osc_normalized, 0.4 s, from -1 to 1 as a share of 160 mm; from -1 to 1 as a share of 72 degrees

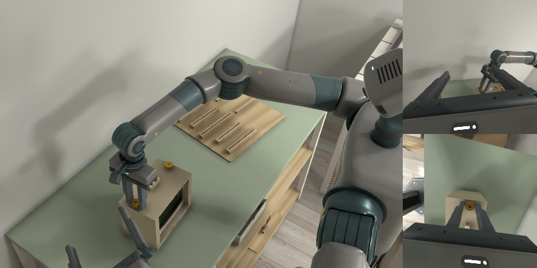R 633 191 185, 0 0 -100, 99 -12 0, 36. L 570 437 408, 77 -63 -11, -54 -74 41, 128. Base. Camera 180 840 1223, 27 -67 -70, -91 -40 4

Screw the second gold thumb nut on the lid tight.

[-0.002, -0.001, 0.000, 0.000, 0.001, 0.656, 0.43, 0.000, 0.000, 0.000, 0.000, 0.000, 0.000, -1.00, 0.000, 0.000, 0.000]
